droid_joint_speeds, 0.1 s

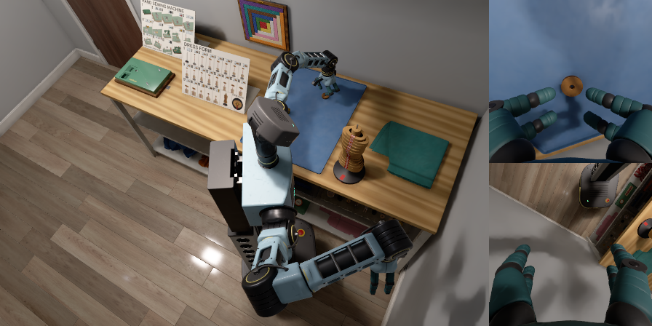R joints 15 134 11 108 -39 99 110, 332 -340 492, 0 0 -100, 0 100 0, 112, tips 19 -66 131, 19 66 131, -19 66 131, -19 -66 131. L joints 75 84 -115 56 -67 57 86, 325 675 44, 0 0 -100, -50 86 0, 35, tips 19 26 110, 19 -26 110, -19 -26 111, -19 26 110. Torso joints 758. Base. Camera 140 -591 1504, -14 51 -85, 99 1 -16

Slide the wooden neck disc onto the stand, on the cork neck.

[0.00, 0.00, 0.00, 0.00, 0.00, 0.00, 0.00, 0.00, 0.000, 0.000, 0.000, 0.000, 0.000, 0.000, 0.000, 0.000, 0.000, 0.000, 0.000, 0.000, -0.26, -0.17, -0.08, -0.21, 0.33, -0.22, -0.18, 0.69, 0.000, 0.000, 0.000, 0.000, 0.000, 0.000, 0.000, 0.000, 0.000, 0.000, 0.000, 0.000, 0.000, 0.000, 0.000, 0.00]
